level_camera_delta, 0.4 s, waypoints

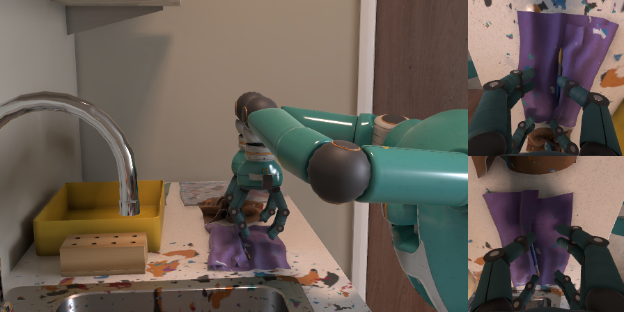R 39 362 1232, 0 100 0, 99 0 12, 32, tips 0 -25 145, 12 25 147, -12 25 147. L 48 363 1121, -1 100 0, -99 -2 -10, 35, tips 0 27 146, 12 -25 147, -12 -25 147. Base. Camera 412, 0 18 98, 100 1 0

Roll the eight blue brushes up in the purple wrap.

R505507501500501501489t500507499i500494499m500494499 L506507501500500500490t500495500i500503500m500503500 B500500500
